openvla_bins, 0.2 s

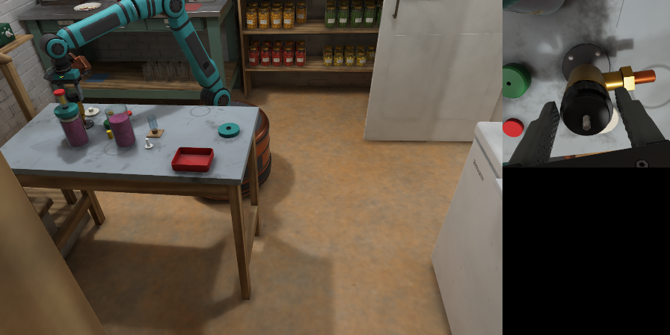R -761 -299 1628, 6 78 62, -100 1 8, 57. Base. Camera 1674, -6 -78 -62

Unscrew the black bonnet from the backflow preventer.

129 128 128 130 152 148 91 128 128 128
